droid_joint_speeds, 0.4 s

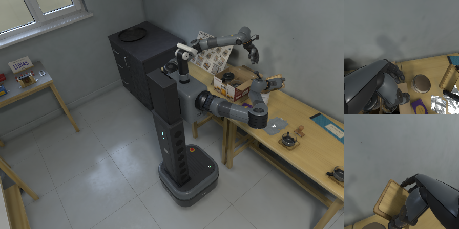R joints 42 102 -54 135 15 -53 142, 595 -283 996, 64 32 -70, 66 -69 29, 64, tips 17 -8 123, 29 102 124, 6 45 64, -14 43 57. L joints 94 36 -57 84 87 -89 93, 604 -82 1072, -31 -47 -83, -88 -20 44, 36, tips 17 -20 124, 26 -73 124, 6 -73 125, -13 -40 66. Torso joints 533. Base. Camera -653 -1007 2055, 36 63 -69, 80 -58 -11

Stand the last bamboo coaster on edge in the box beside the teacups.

[0.43, -1.30, -0.40, 0.02, -0.55, -1.66, 0.31, 0.48, 0.000, 0.000, 0.000, 0.000, -0.003, -0.002, 0.000, 0.000, 0.000, 0.000, 0.000, 0.000, 0.00, 0.01, -0.01, 0.02, 0.01, 0.01, 0.01, 0.62, 0.000, 0.000, 0.000, 0.000, 0.000, 0.000, 0.000, 0.000, 0.000, 0.000, 0.000, 0.000, 0.004, 0.000, 0.000, 0.000]
